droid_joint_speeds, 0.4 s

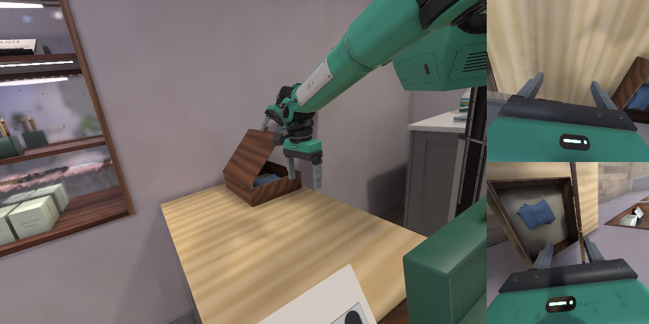R joints 58 45 -72 105 52 -52 -67, 659 -139 252, 52 40 -75, 59 47 66, 61. L joints 86 48 -113 108 79 -66 -78, 526 248 172, -1 0 -100, 64 -77 0, 96. Torso joints 804. Base. Camera 547 874 434, 23 -93 -29, -97 -19 -14

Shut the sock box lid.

[-0.48, 0.21, 0.00, 0.04, -0.46, 0.58, 0.09, 0.44, 0.00, 0.00, 0.00, 0.00, 0.00, 0.00, 0.00, 0.13, 0.000, 0.000, 0.000, 0.000]
